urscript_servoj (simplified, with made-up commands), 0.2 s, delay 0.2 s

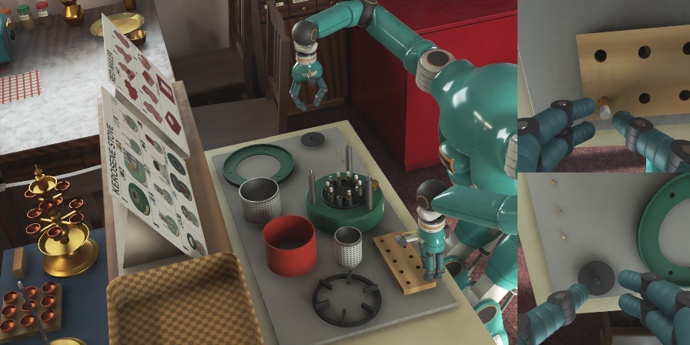R joints 115 104 -69 112 109 -98 41, 437 -377 200, 0 -1 -100, 100 -7 0, 25, tips 0 -22 146, 12 20 147, -12 20 147. L joints 130 96 -106 141 -86 71 -30, 354 264 59, -1 0 -100, -14 -99 0, 14, tips 0 16 146, 12 -15 147, -12 -15 146. Torso joints 356. Base. Camera 929 1283 1245, -15 -79 -60, -96 26 -11
right: servoj([2.0011, 1.8117, -1.2001, 1.9583, 1.9002, -1.7064, 0.7208])
right: rq_move(204)
right: set_thumb([0.000, -0.022, 0.146])
right: set_index([0.012, 0.020, 0.147])
right: set_middle([-0.012, 0.020, 0.147])
left: servoj([2.2616, 1.6840, -1.8517, 2.4582, -1.5029, 1.2461, -0.5211])
left: rq_move(227)
left: set_thumb([0.000, 0.016, 0.146])
left: set_index([0.012, -0.015, 0.147])
left: set_middle([-0.012, -0.015, 0.146])
set_torso([0.356])
set_base([0.000, 0.000, 0.0000])

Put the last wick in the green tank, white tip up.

left: servoj([2.2634, 1.6858, -1.8498, 2.4589, -1.5000, 1.2485, -0.5307])
left: rq_move(247)
left: set_thumb([0.000, 0.012, 0.146])
left: set_index([0.012, -0.009, 0.147])
left: set_middle([-0.012, -0.011, 0.146])
